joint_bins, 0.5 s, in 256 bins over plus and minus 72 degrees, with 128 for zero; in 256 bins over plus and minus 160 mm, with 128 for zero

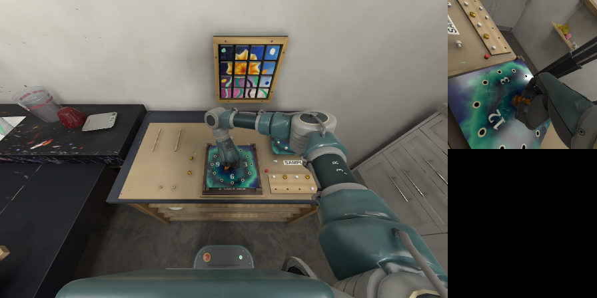R joints 77 14 -101 71 102 -104 -148, 472 -36 868, -1 0 -100, -88 -47 0, 4, tips 18 33 106, 18 59 108, 7 45 62, -10 43 56, -22 42 51. Torso joints 742. Base. Head 0 54. Camera 128 -2 1454, 59 0 -81, 0 -100 0

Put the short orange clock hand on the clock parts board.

130 129 129 130 129 126 129 0 128 128 128 128 128 128 128 128 128 128 128 128 128 128 128 128 128 128 128 128 128
